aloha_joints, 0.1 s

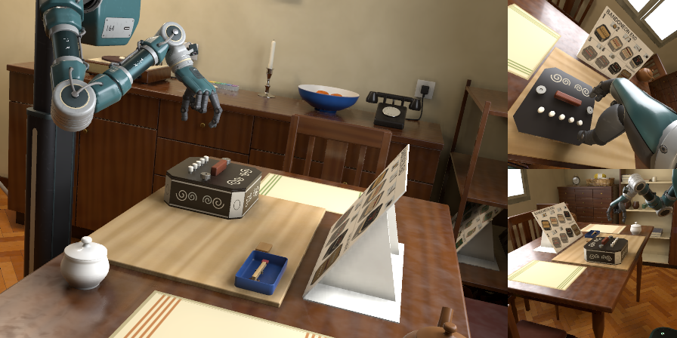R joints 31 27 -52 134 12 -109 60, 416 -31 996, 0 0 -100, 100 -2 0, 70, tips 15 5 124, 23 89 125, 6 89 125, -10 41 66, -21 39 59. Torso joints 787. Base. Camera 1114 -1374 1321, -35 89 -28, 91 40 13
[0.546, 0.478, -0.903, 2.343, 0.206, -1.902, 1.053, 0.72, 0.015, 0.005, 0.124, 0.023, 0.089, 0.125, 0.006, 0.089, 0.125, -0.010, 0.041, 0.066, -0.021, 0.039, 0.059, 0.787, 0.000, 0.000, 0.000]

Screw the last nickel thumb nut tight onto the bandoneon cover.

[0.548, 0.475, -0.904, 2.338, 0.205, -1.900, 1.053, 0.73, 0.015, 0.004, 0.124, 0.023, 0.089, 0.125, 0.006, 0.090, 0.125, -0.010, 0.041, 0.065, -0.021, 0.039, 0.060, 0.787, 0.000, 0.000, 0.000]
